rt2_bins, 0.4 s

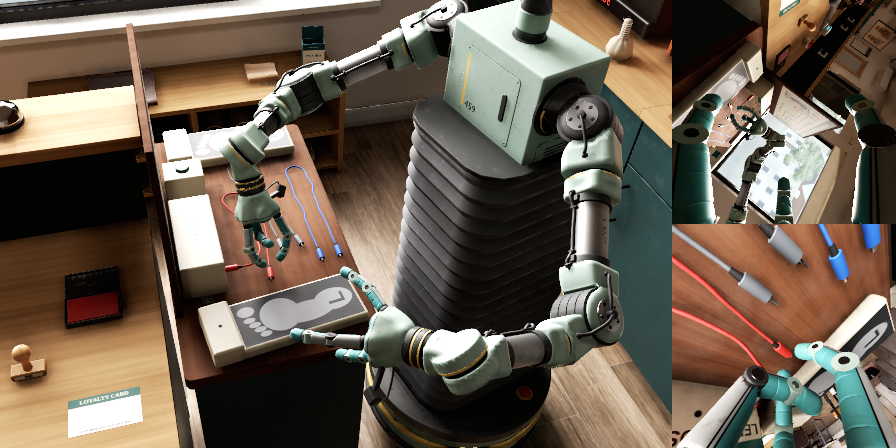R 581 -63 40, -1 43 -90, -1 90 43, 33, tips 0 28 103, 20 12 147, -20 12 147. L 630 285 231, 44 -85 -28, 86 30 42, 142, tips 0 82 147, 71 -41 147, -71 -41 147. Base. Camera 1003 905 1122, -38 -62 -68, -87 50 3

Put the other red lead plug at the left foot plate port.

0 128 127 115 128 128 128 195 128 128 128 128 128 128 128 128 128 128 128 128 128 128 128 0 128 128 128 128 128 128 128 128 128 128 128 128
